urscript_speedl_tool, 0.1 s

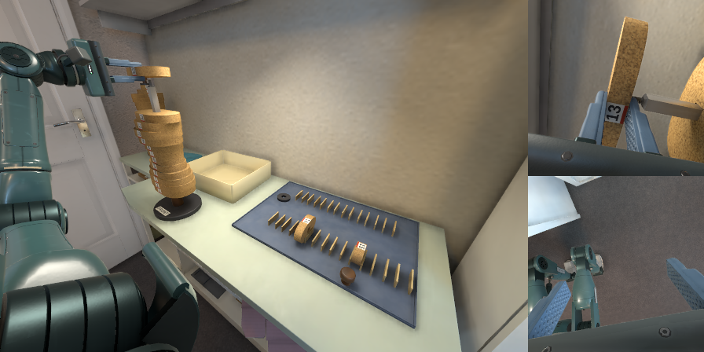R 448 206 -130, 0 100 0, 74 0 -67, 110. L -338 -24 584, 60 1 80, -1 100 -1, 21. Base. Head 42 26. Camera 428, 0 44 90, 100 0 0

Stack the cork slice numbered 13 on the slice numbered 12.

speedl(in_tool([0.000, 0.000, 0.000, 0.00, 0.00, 0.00]), a=5) # right
rq_move(0) # right
speedl(in_tool([0.002, 0.067, 0.006, 0.00, 0.00, 0.00]), a=5) # left
rq_move(218) # left
set_base([0.000, 0.000, 0.00])
set_head([0.00, 0.00])
